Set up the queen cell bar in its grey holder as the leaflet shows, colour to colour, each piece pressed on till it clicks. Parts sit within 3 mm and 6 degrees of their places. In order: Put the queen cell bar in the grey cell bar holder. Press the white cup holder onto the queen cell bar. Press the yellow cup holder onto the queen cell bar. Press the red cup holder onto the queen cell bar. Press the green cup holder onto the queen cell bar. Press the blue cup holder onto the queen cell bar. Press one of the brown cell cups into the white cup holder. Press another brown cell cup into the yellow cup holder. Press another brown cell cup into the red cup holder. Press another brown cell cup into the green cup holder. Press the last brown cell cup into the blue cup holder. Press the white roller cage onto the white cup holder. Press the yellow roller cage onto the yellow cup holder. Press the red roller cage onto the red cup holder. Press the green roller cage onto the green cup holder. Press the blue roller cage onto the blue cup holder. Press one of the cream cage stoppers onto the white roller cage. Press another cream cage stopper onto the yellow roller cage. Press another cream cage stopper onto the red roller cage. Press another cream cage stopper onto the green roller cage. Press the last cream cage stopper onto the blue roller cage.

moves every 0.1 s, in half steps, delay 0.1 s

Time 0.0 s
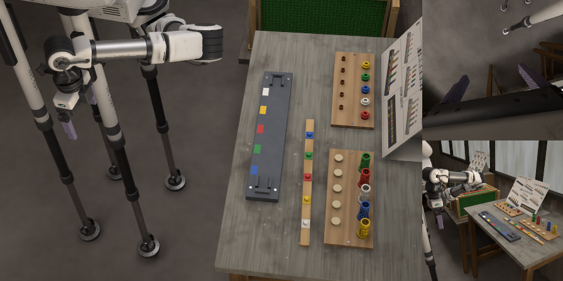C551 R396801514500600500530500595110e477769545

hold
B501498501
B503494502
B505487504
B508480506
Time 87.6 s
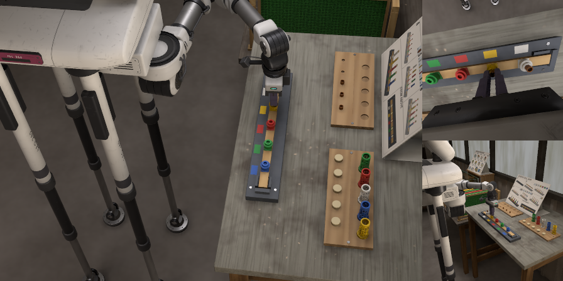C551 R521851567500600500509500600015e475801644

R500500500
hold
hold
R501486502
R505474503
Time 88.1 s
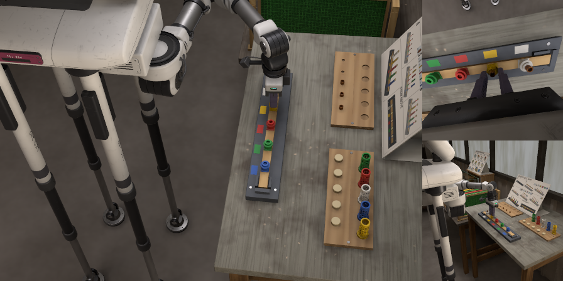C551 R521851567500600500509500600025e475801644

R524470511500502500500
R547476521
R573484534500502500500
R588490541500504500500
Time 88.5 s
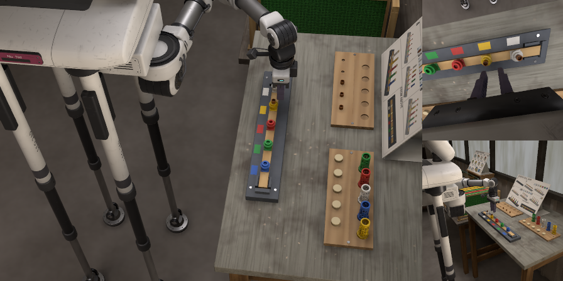C551 R528846570500600500510500599025e476799644

R594494546
R595498547500502500500
R598502548502502499500
R598506548502504499500
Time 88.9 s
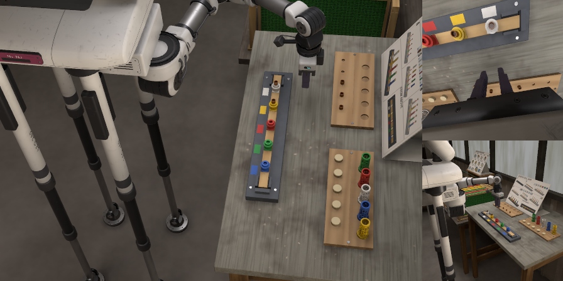C551 R548844579499600500512501599025e482800641

R597510546
R594518546500504497500
R585532540
R572544533502502499500
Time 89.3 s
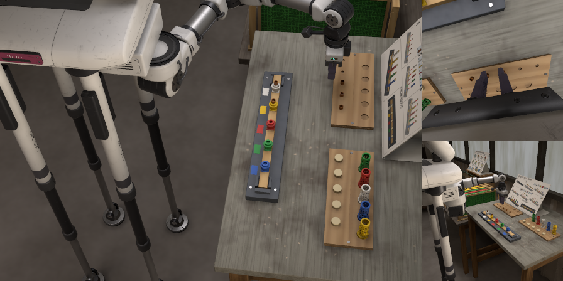C551 R570848590500600500515501599025e493802635

R546544520502502499500
R522536508
R507522502
R501510502
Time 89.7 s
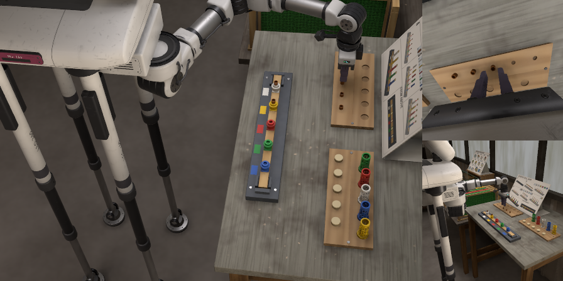C551 R576855592500600500516500599025e496805633

hold
R500502500
hold
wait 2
R500510500
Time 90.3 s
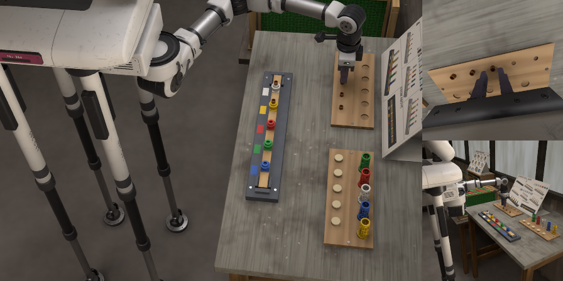C551 R576856592500600500516500599025e496806633

R500520500
R500524500
R500520500
R500514500
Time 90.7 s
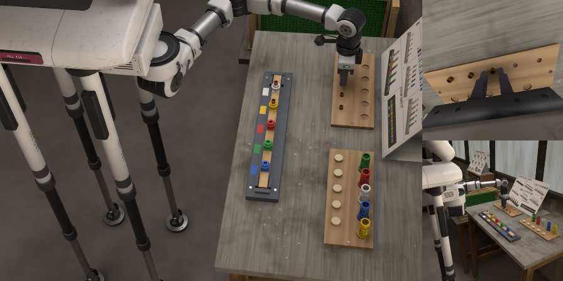C551 R576860592500600500516500599025e496808633

R500510500
R500506500
hold
R500500500500500500476
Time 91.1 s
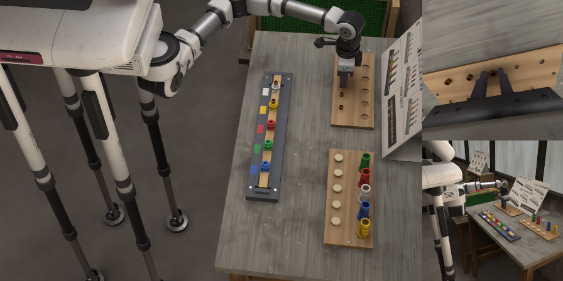C551 R576861593500600500516500599025e496808633

hold
hold
hold
hold
hold
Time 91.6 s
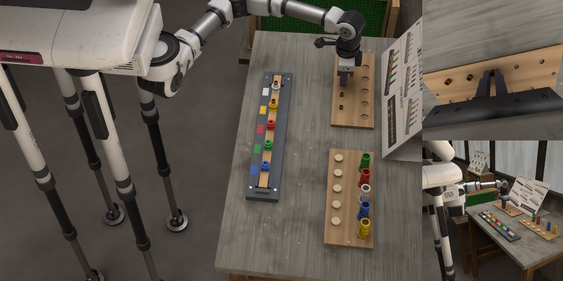C551 R576861592500600500516500599012e496809633

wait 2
R500486500
R497468500
R488444491
R476430479
